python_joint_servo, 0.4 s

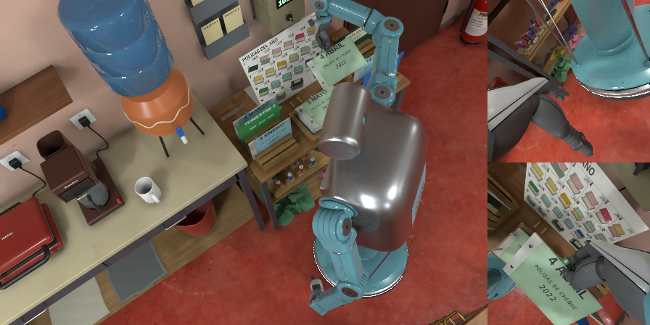R joints 113 86 -88 82 93 -111 30, 355 -537 1006, -60 38 -70, 59 -38 -72, 0, tips 18 54 117, 22 67 127, 4 64 127. L joints -16 14 8 51 83 -39 -128, 104 322 407, -8 12 -99, -57 81 14, 96, tips 15 12 123, 21 -106 124, 4 -106 125. Torso joints 243. Base. Camera -28 645 2327, 33 -37 -87, -90 -41 -17
right.servo_j([1.965, 1.499, -1.544, 1.438, 1.630, -1.940, 0.526])
right.gripper.move(0.000)
right.move_thumb(0.018, 0.054, 0.117)
right.move_index(0.022, 0.067, 0.127)
right.move_middle(0.004, 0.064, 0.127)
left.servo_j([-0.282, 0.243, 0.147, 0.892, 1.452, -0.687, -2.239])
left.gripper.move(0.096)
left.move_thumb(0.015, 0.012, 0.123)
left.move_index(0.021, -0.106, 0.124)
left.move_middle(0.004, -0.106, 0.125)
torso.move(0.243)
base.move(0.000, 0.000, 0.000)

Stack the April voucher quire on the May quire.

right.servo_j([1.865, 1.349, -1.720, 1.384, 1.871, -1.831, 0.582])
right.move_thumb(0.020, 0.067, 0.109)
right.move_index(0.021, 0.057, 0.126)
right.move_middle(0.004, 0.058, 0.126)
left.servo_j([-0.282, 0.243, 0.147, 0.893, 1.452, -0.687, -2.240])
